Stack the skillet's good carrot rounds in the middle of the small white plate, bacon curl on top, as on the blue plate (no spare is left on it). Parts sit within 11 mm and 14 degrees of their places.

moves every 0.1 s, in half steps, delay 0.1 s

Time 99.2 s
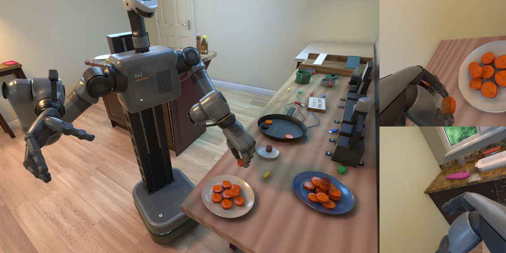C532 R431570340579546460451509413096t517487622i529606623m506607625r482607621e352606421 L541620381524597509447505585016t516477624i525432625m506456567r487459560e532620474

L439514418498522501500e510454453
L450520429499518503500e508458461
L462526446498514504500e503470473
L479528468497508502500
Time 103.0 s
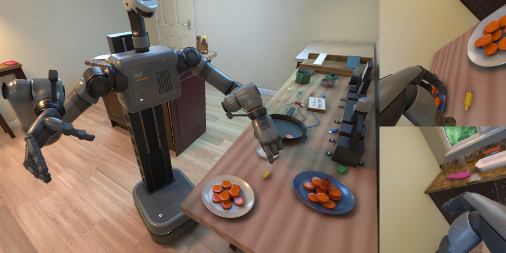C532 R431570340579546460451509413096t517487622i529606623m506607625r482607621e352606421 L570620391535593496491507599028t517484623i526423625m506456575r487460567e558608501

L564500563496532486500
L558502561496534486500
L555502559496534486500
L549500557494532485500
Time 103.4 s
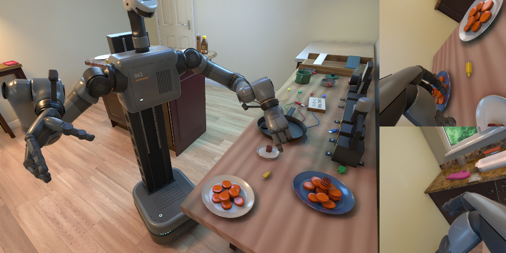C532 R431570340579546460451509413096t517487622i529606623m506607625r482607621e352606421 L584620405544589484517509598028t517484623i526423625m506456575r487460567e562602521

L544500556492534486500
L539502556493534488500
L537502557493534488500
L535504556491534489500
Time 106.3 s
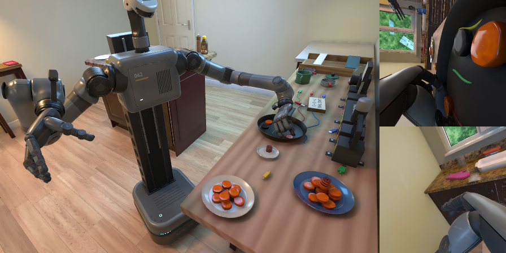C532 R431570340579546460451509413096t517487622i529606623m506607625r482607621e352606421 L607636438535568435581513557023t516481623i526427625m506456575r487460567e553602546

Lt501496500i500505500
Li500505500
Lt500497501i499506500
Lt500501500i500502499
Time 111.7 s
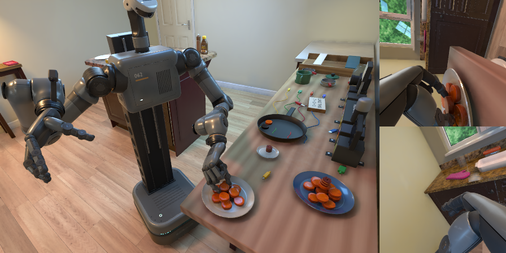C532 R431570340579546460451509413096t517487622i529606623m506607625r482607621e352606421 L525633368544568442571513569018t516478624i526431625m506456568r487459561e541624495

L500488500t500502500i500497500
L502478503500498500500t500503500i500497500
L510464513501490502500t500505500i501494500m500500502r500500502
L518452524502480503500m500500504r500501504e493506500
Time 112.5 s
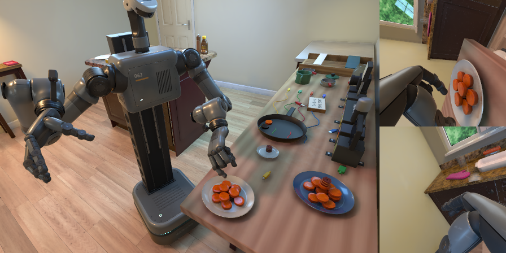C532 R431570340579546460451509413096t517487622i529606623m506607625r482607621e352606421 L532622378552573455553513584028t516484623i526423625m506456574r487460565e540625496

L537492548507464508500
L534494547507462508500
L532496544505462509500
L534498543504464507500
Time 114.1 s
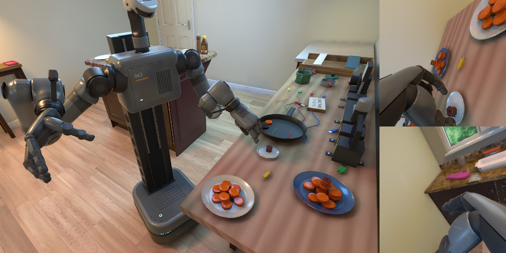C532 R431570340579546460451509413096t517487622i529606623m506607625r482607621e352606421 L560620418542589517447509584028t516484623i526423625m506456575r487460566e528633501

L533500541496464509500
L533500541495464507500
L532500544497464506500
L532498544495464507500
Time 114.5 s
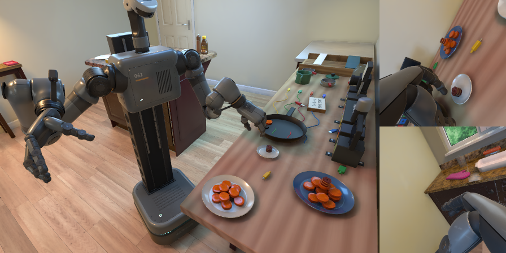C532 R431570340579546460451509413096t517487622i529606623m506607625r482607621e352606421 L567620428530592523426508567028t516484623i526423625m506456575r487460566e526634501

L532498544494464506500
L532500544494466506500
L532500544493466504500
L533500546493464504500
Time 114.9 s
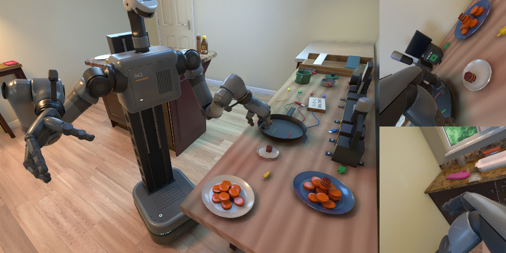C532 R431570340579546460451509413096t517487622i529606623m506607625r482607621e352606421 L574620438519595525411506544028t516484623i526423625m506456575r487460566e524634501

L532500548493464504500
L532500548493466504500e487502494
L534502547492466502500e481504488
L535502549492464502500e483504487
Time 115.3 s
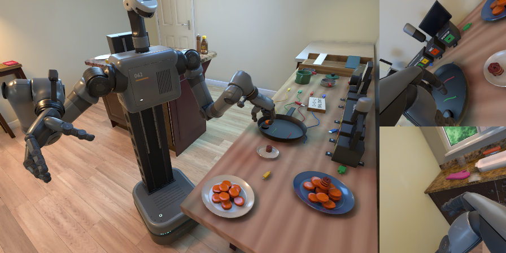C532 R431570340579546460451509413096t517487622i529606623m506607625r482607621e352606421 L581620449509597522402505518028t516484623i526423625m506456575r487460566e523635500

L534504552492464502500e489502488
L534504552491464501500e494500494
L537508552491464501500e498500501
L537512552493466500500
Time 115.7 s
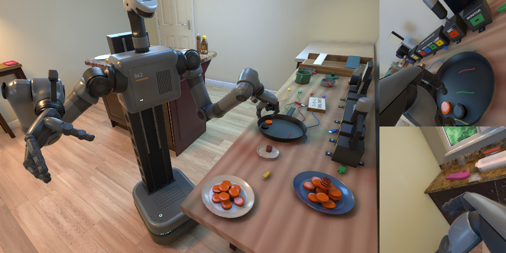C532 R431570340579546460451509413096t517487622i529606623m506607625r482607621e352606421 L588621460502599517401503490028t516484623i526423625m506456575r487460566e520636498

L534520552493468500500
L531526547493470500500
L521526532495478499500
L509522516499488498500
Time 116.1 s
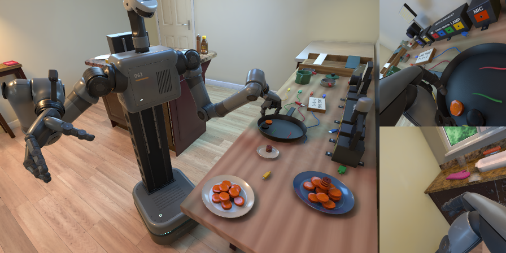C532 R431570340579546460451509413096t517487622i529606623m506607625r482607621e352606421 L595626470498599511406502467028t516484623i526423625m506456575r487460566e519636499

hold
hold
L500500500
hold
L500502500
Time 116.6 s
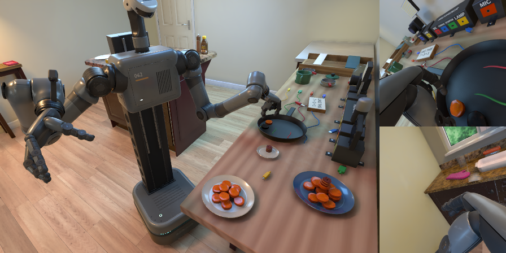C532 R431570340579546460451509413096t517487622i529606623m506607625r482607621e352606421 L596628471498599511407502464028t516484623i526423625m506456575r487460566e518636500

L500508500
L502516499
L503528501
L503536501
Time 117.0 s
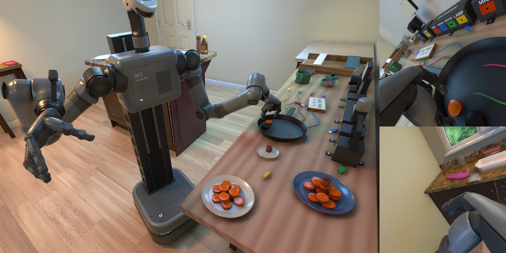C532 R431570340579546460451509413096t517487622i529606623m506607625r482607621e352606421 L596631471498599511407502464028t516484623i526423625m506456575r487460566e517637501

L500530500
L500520500
L500510500
hold
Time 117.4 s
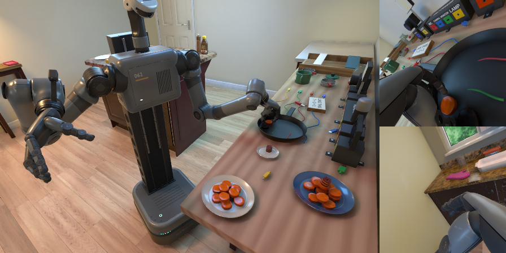C532 R431570340579546460451509413096t517487622i529606623m506607625r482607621e352606421 L596636471499599511407502464028t516484623i526423625m506456575r487460566e514638503

hold
Lt501497500i500504500
Lt500495500i499506500
hold
Lt500496500i499507499
Lt500496500i499507499
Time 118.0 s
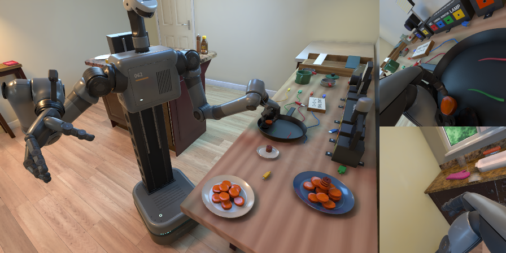C532 R431570340579546460451509413096t517487622i529606623m506607625r482607621e352606421 L596636471499599511407503464023t516480624i526426625m506456575r487460566e514638503

Lt500496500i499506500
Li499504500
Lt501499500i500501500
Lt501495499i500505498m500500498r500500498
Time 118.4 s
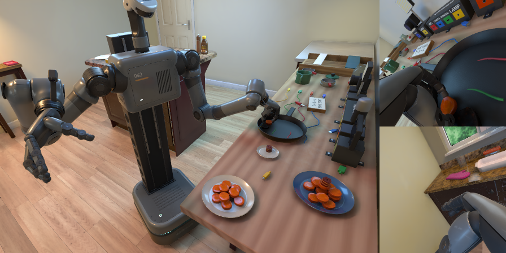C532 R430570340579546460451509413096t517487622i529606623m506607625r482607621e352606421 L596636471499599511407503464018t516478624i525431625m506456575r487460566e514638503

Lt501494499m500500497r500500497
Lt501492499i500507499
Lm500500497r500500497
Lm500500497r500500497
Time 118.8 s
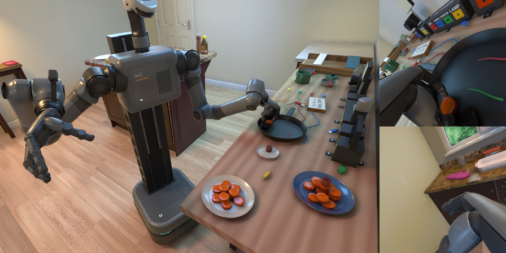C532 R430570340579546460451509413096t517487622i529606623m506607625r482607621e352606421 L596637471498599511407502464017t516477624i525432624m506456572r487460564e514638503

Lm500500497
Lm500500497r500500497
L500500500
L500492500m500500497r500499498
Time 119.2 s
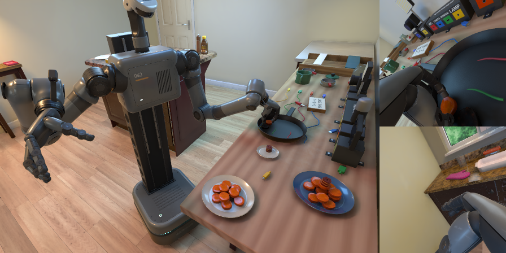C532 R430570340579546460451509413096t517487622i529606623m506607625r482607621e352606421 L596636471499599511407503464016t516477624i525433625m506456569r487460561e514638503

L502478499
L497456490500506500500
L485440478500516500500
L471444457498526501500
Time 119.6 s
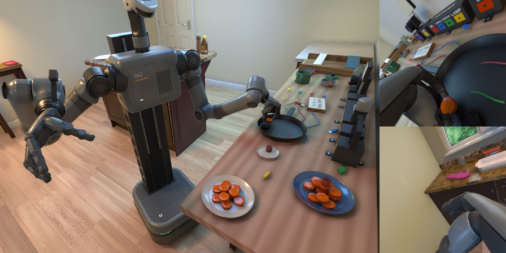C532 R431570340579546460451509413096t517487622i529606623m506607625r482607621e352606421 L596632470499599511406502466016t516477624i525432625m506456566r487459559e516637501

L459456436498532501500e509494479
L454470427500534500500
L454482427500536500500
L454492427500536500500
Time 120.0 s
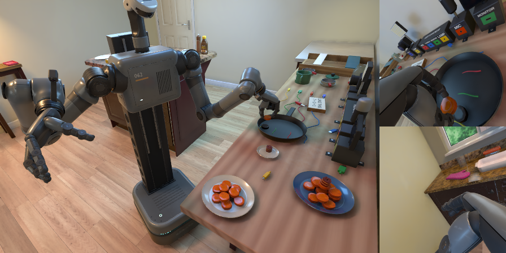C532 R431570340579546460451509413096t517487622i529606623m506607625r482607621e352606421 L588622458501599510401503488016t516477624i525432625m506456566r487459559e518636497

L456496431498536501500
L457496433498536501500
L458498434498534501500
L458500434500534500500
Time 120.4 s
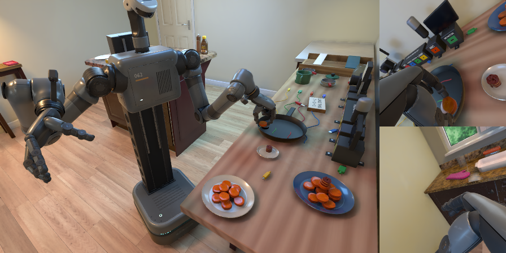C532 R431570340579546460451509413096t517487622i529606623m506607625r482607621e352606421 L578620442504599510401503515016t516477624i525432625m506456566r487459559e515635493

L459500433500536500500e498498489
L460500438498536501500e501496490
L460500438498536501500e511496496
L461498437498536501500e532492503
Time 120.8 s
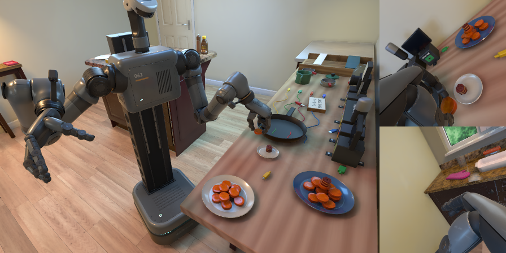C532 R431570340579546460451509413096t517487622i529606623m506607625r482607621e352606421 L569620428507599509409503541016t516477624i525432625m506456566r487459559e515635490

L462498439498534501500e545488506
L461500437498534501500e549486504
L460500438498536501500e551482501
L460498438498536501500e544480493
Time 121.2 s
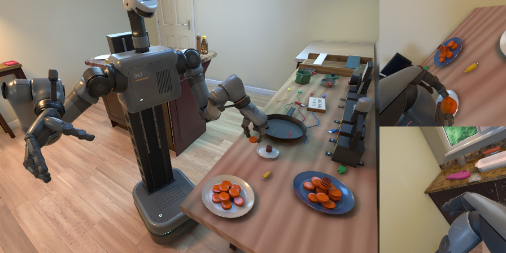C532 R431570340579546460451509413096t517487622i529606623m506607625r482607621e352606421 L561620413509599506423503564016t516477624i525432625m506456566r487459559e523632491

L459498436498536501500e524482482
L458500434498536501500
L458500434498536501500
L459498433500534500500
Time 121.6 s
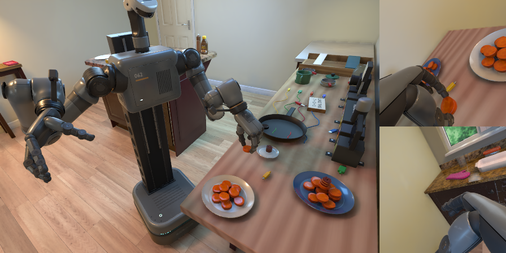C532 R431569340579546460451509413096t517487622i529606623m506607625r482607621e352606421 L551620399510599504444503582016t516477624i525432625m506456566r487459559e529629487

L457498430498534501500e518476467
L455500429498536501500e527470471
L455502429498536501500e517470465
L453504426498536501500
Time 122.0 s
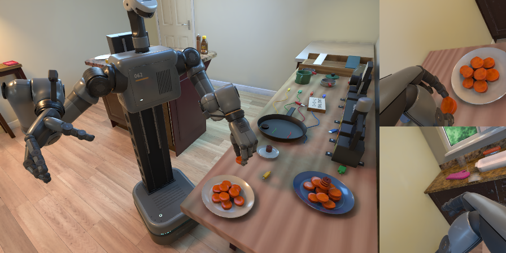C532 R431570340579546460451509413096t517487622i529606623m506607625r482607621e352606421 L542620384511599501468502595016t516477624i525432625m506456566r487459559e532623480

L449508423498534501500e506468458
L456512431498530501500e515466466
L466516446498524501500e507474473
L480518465498514501500e498488485
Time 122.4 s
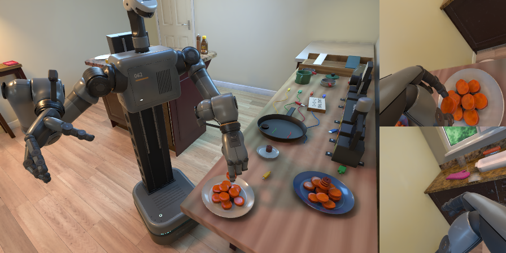C532 R430570340579546460451509413096t517487622i529606623m506607625r482607621e352606421 L532622367511599499492502600016t516477624i525432625m506456566r487459559e534616471

L488516484498508501500
L495510496
L500504500
hold
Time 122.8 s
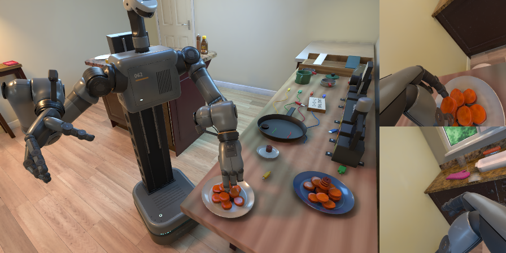C532 R431570340579546460451509413096t517487622i529606623m506607625r482607621e352606421 L528625362510599498500502600016t516477624i525432625m506456566r487459559e534615469

hold
hold
L500504500
L502510499
L502518499
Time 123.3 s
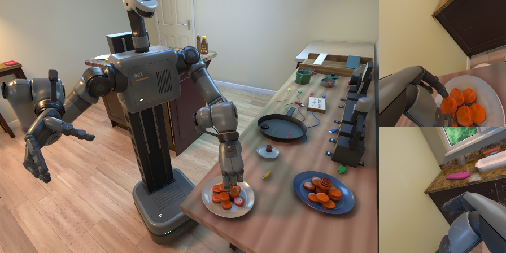C532 R431570340579546460451509413096t517487622i529606623m506607625r482607621e352606421 L529626362510599498500502600016t516477624i525432625m506456566r487459559e534615469

L502522499
L500518500
L500512500
hold
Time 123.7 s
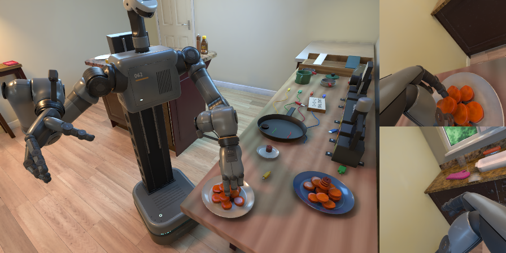C532 R431570340579546460451509413096t517487622i529606623m506607625r482607621e352606421 L529630362510599498500503600016t516477624i525432625m506456566r487459559e534616470

L500502500
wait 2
L500498500t501497499i500504499
Lt499500500i500501500
L500498500t500501500i500499500
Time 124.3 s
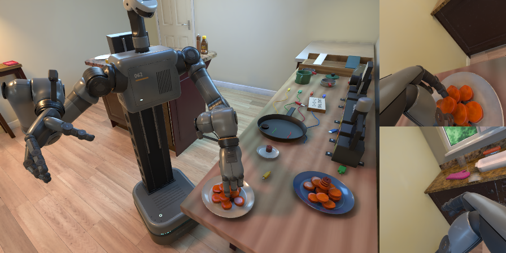C532 R431570340579546460451509413096t517487622i529606623m506607625r482607621e352606421 L529630362510599497500503600017t516477624i525432625m506456566r487459559e533616470

L500496500t500501500i500498500
L500490500t500502500i500497500
L502480503499498498500t500503500i500497500
L514468517500494496500t501503500i501496500m500500503r500501503
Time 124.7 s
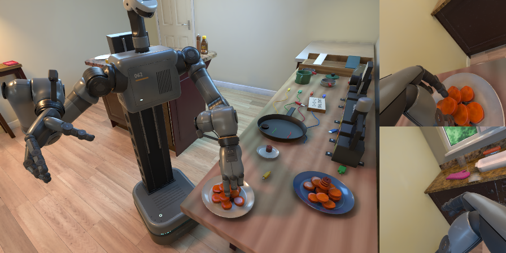C532 R431570340579546460451509413096t517487622i529606623m506607625r482607621e352606421 L529629362510599497500503600020t516479624i526430625m506456566r487459559e534616470

L531462533499488491500t501501500m500500506r500501505
L542468549499480487500m500500506r500501506
L549480557499472482500m500500506r500500505
L549488557500470479500
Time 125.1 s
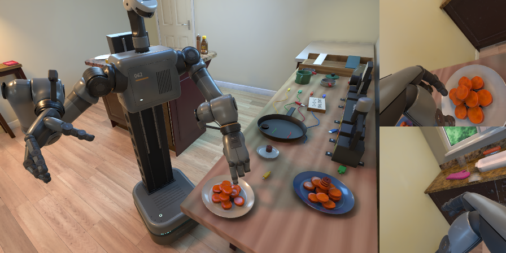C532 R431570340579546460451509413096t517487622i529606623m506607625r482607621e352606421 L536622370518598498488504599023t516481624i526426625m506456572r487460564e536616473

L547494554501472478500r500500502
L545496550502472480500m500500501
L544498548502470480500
L544500548504470479500
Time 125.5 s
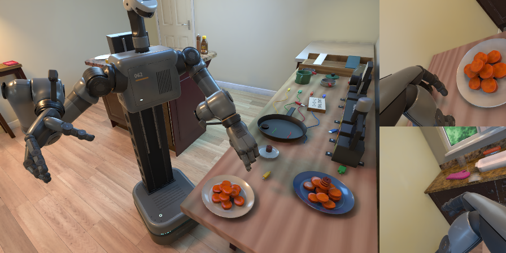C532 R431570340579546460451509413096t517487622i529606623m506607625r482607621e352606421 L547620382533594504467507594023t516481624i526426625m506456574r487460566e539619480

L544502548507470480500
L543502547508472482500
L542502545508472482500
L542502545510470481500
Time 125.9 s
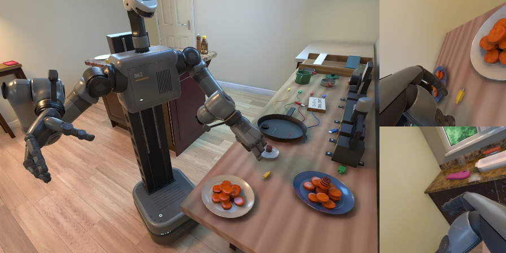C532 R431570340579546460451509413096t517487622i529606623m506607625r482607621e352606421 L557620393544588517449509585023t516481624i526426625m506456575r487460567e542619484

L543502547511470482500
L546504547511472482500e518492511
L548506546512472481500e519490512
L549510548513470483500e516492512
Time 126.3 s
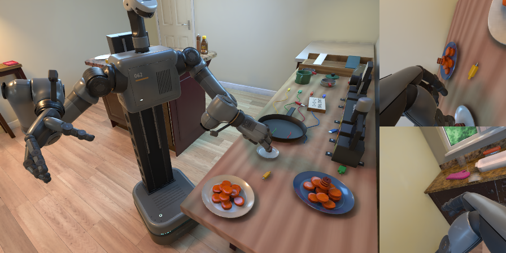C532 R431570340579546460451509413096t517487622i529606623m506607625r482607621e352606421 L567621404550580533433512573023t516481624i526426625m506456575r487460567e544618487

L550514550513472486500
L548520546513474486500
L538526538510478490500
L524526525508486493500
